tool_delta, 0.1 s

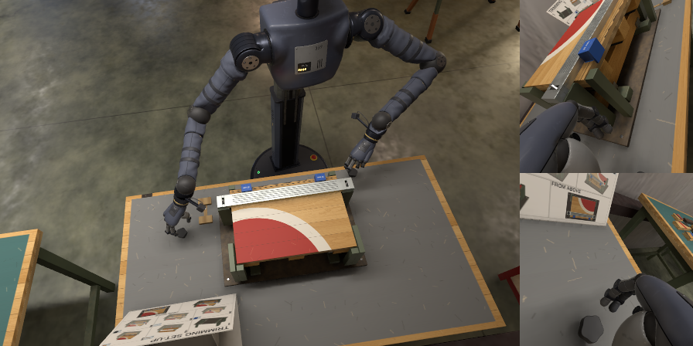R -379 1248 489, 3 100 0, -69 2 -72, 54, tips 15 12 124, 24 81 126, 6 81 125, -10 40 66, -21 39 60. L 347 1203 750, -3 100 0, 64 2 77, 53, tips 15 -13 124, 24 -81 125, 6 -81 125, -10 -40 66, -21 -39 60. Base. Camera 1339, -4 86 51, 100 5 0

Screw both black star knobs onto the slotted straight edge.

R490512516498498508501t500500500i500501500r499500500l501500500 L494522544498497508500t500500500i500500500m500500500l500500500 B500500500
